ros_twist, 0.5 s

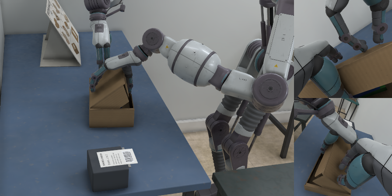R 675 25 165, -14 1 -99, 31 95 -4, 16, tips 21 40 153, 30 76 154, 6 76 155. L 679 135 111, 18 -3 -98, -98 6 -18, 119, tips 24 12 151, 30 -130 154, 6 -130 155. Base. Camera 1014 1542 877, -28 -83 -49, -95 29 6

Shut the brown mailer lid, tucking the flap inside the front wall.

right_twist: {linear: {x: -0.007, y: 0.000, z: -0.005}, angular: {x: 0.00, y: 0.00, z: 0.00}}
right_gripper: {position: 0.016}
right_thumb: {thumb_x: 0.000, thumb_y: 0.000, thumb_z: 0.000}
right_index: {index_x: -0.001, index_y: -0.002, index_z: 0.001}
right_middle: {middle_x: 0.000, middle_y: 0.000, middle_z: 0.000}
left_twist: {linear: {x: -0.003, y: 0.001, z: 0.002}, angular: {x: 0.00, y: 0.00, z: 0.00}}
left_gripper: {position: 0.118}
left_thumb: {thumb_x: -0.003, thumb_y: -0.002, thumb_z: 0.001}
left_index: {index_x: 0.000, index_y: 0.000, index_z: 0.000}
left_middle: {middle_x: 0.000, middle_y: 0.000, middle_z: 0.000}
cmd_vel: {linear: {x: 0.000, y: 0.000}, angular: {z: 0.000}}
